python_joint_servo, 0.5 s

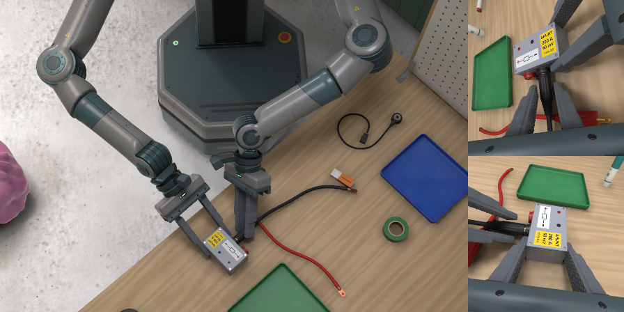R joints 73 32 -79 80 -115 35 12, 858 -79 22, 63 53 -57, 64 -77 0, 60. L joints 95 12 -109 81 -127 58 29, 832 -5 28, 68 -7 -73, -64 -55 -54, 29. Torso joints 572. Camera 1385 -49 1739, -40 2 -92, 5 100 -1
right.servo_j([1.281, 0.555, -1.379, 1.396, -2.002, 0.609, 0.215])
right.gripper.move(0.060)
left.servo_j([1.660, 0.212, -1.906, 1.415, -2.222, 1.005, 0.506])
left.gripper.move(0.029)
torso.move(0.572)

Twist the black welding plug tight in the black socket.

right.servo_j([1.280, 0.555, -1.379, 1.397, -2.000, 0.606, 0.212])
right.gripper.move(0.050)
left.servo_j([1.634, 0.256, -1.803, 1.293, -1.885, 0.927, 0.262])
